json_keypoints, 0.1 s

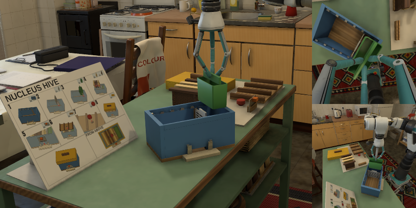R 538 3 241, 0 0 -100, -66 -75 0, 14, tips 0 -7 200, 14 9 200, -14 9 199. Base. Camera 31 1272 631, 47 -82 -34, -88 -48 -5
{"arm": {"points": [537.8, 3.3, 360.9, 548.9, 15.9, 240.9, 526.5, -9.2, 240.9], "thumb": [0.0, -7.3, 199.7], "index": [13.6, 8.7, 199.8], "middle": [-13.5, 8.9, 199.5]}, "base": [0.0, 0.0, 0.000]}

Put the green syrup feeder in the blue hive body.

{"arm": {"points": [536.5, 3.1, 350.4, 543.5, 8.9, 230.3, 529.9, -6.0, 230.5], "thumb": [0.0, 4.4, 194.7], "index": [10.8, 0.0, 197.8], "middle": [-10.4, 0.1, 197.5]}, "base": [0.1, 0.2, 0.000]}
